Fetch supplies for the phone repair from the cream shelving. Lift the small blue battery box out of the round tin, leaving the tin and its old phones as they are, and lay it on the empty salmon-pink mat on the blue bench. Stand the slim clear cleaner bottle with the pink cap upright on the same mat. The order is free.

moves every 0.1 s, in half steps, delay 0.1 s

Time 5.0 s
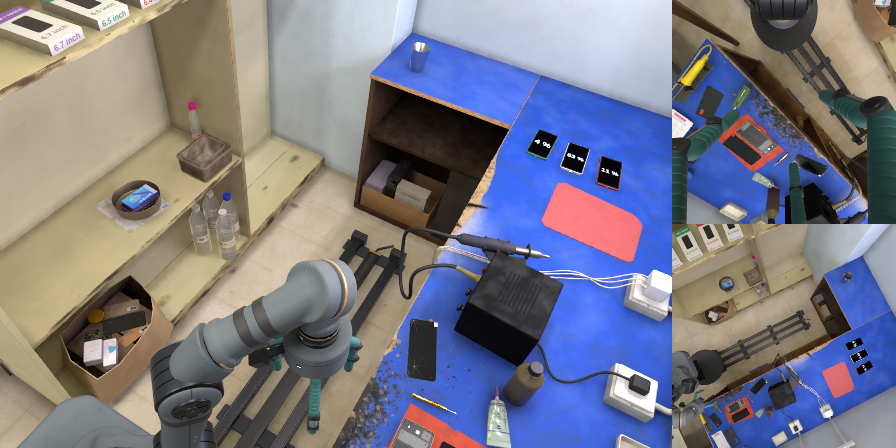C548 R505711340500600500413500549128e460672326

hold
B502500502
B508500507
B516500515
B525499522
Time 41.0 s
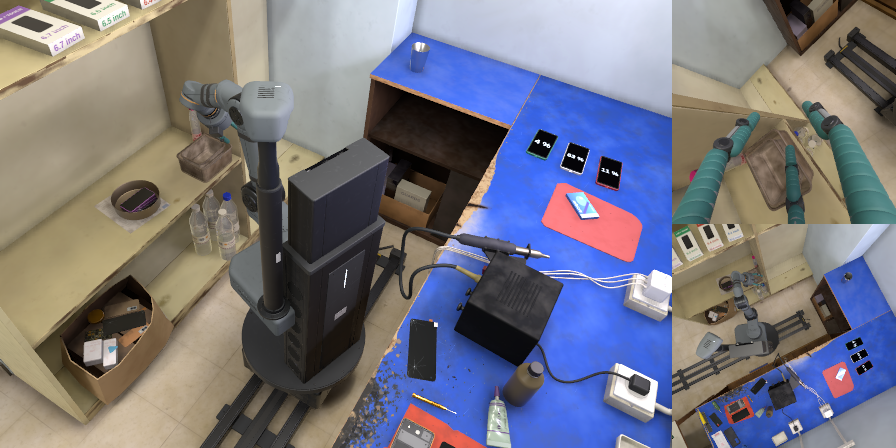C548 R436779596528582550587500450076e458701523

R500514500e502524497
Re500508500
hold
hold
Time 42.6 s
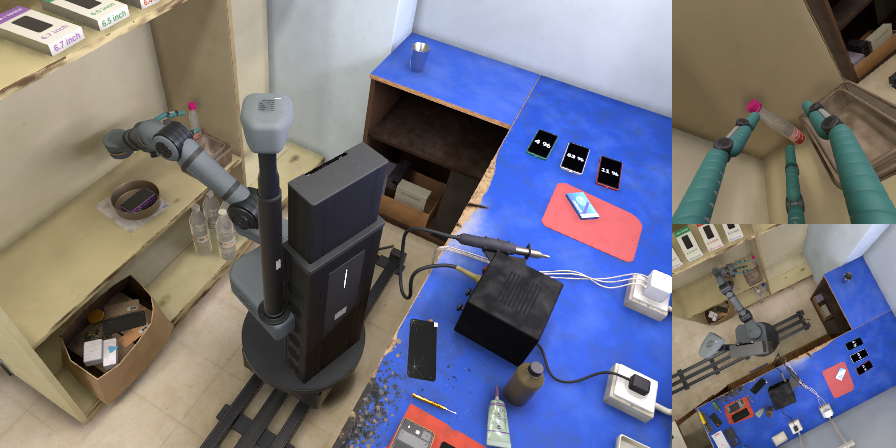C548 R385788613548533582586500450076e401737530

R449536519526498486500
R463534512522496488500
R481518507
R494508506504498498500
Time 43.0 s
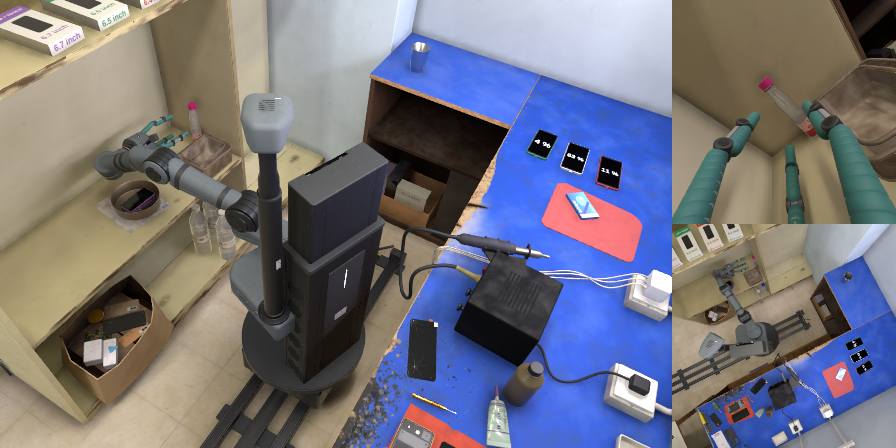C548 R376795617549514586587500450076e389761531

hold
hold
R516508520
R530518542497502501500
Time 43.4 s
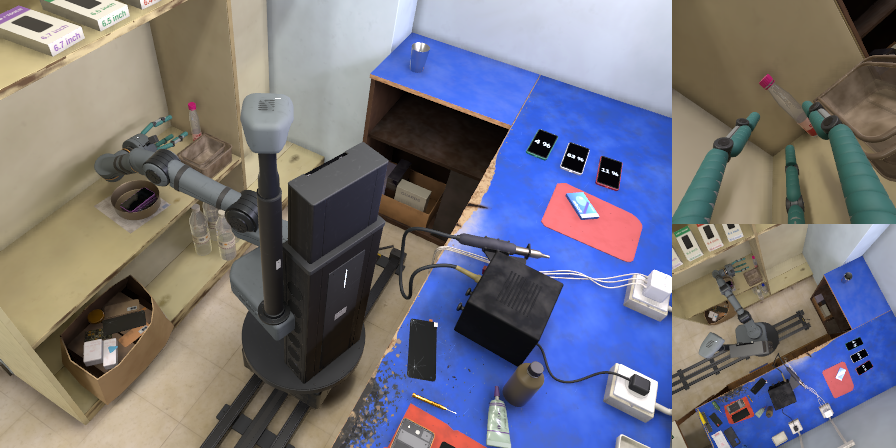C548 R375796618549513587587501451076e389763531

R535520552497504501500
R528516548
R525512541
R522510536
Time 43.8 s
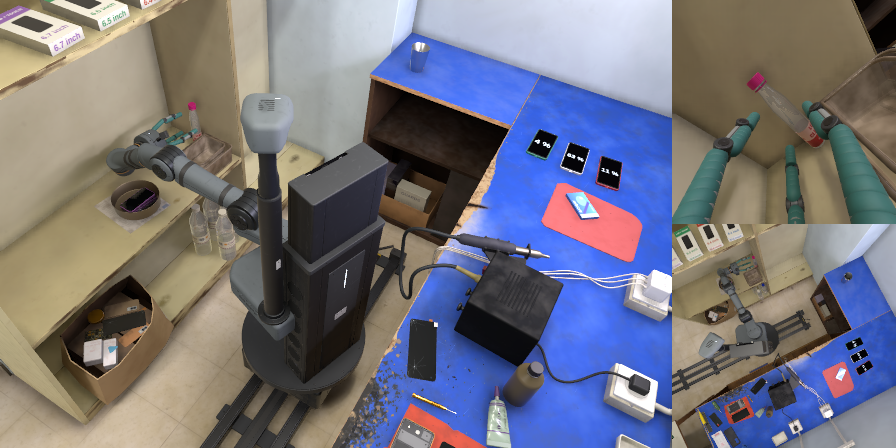C548 R383799628550514585586500449076e392765538

R518506531
R516504527
R513504521
R509504516
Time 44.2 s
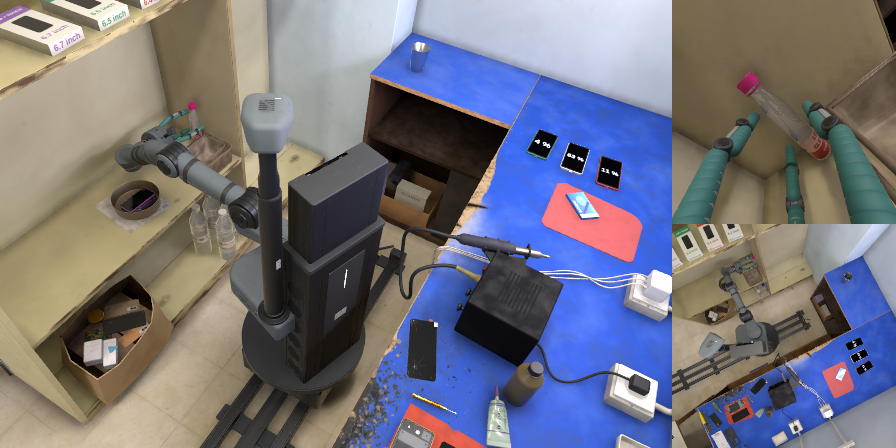C548 R387801635550514585586500449076e394766543

R505502511
R503500507
hold
hold
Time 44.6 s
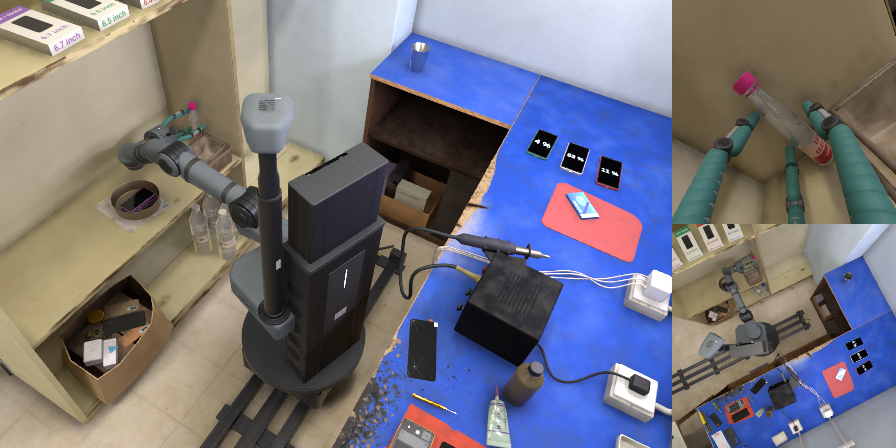C548 R388801637550514585586500449076e395766545

R500500500500500500464
hold
hold
hold
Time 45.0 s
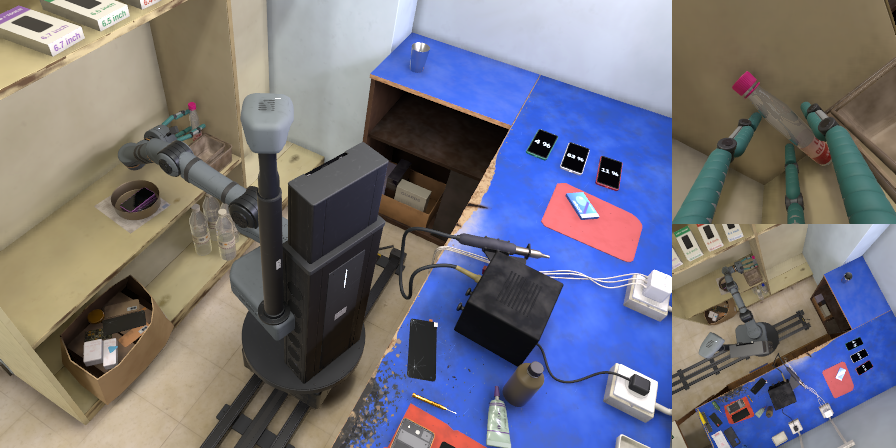C548 R388801637550514585586500449067e395766545

hold
hold
hold
hold
